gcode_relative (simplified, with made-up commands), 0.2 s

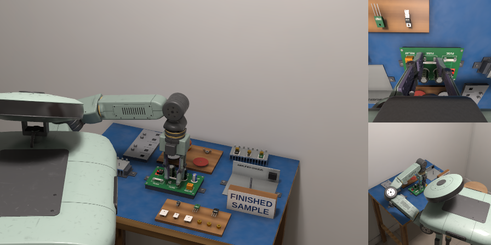R 456 -370 63, 1 0 -100, 39 92 0, 31. Base. Camera -1176 -223 1157, 87 -9 -48, -8 -100 4

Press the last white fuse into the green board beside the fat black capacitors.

G91 G1 X0.5 Y0.5 Z-7.2 A0.0 B0.0 C0.0 S0.0
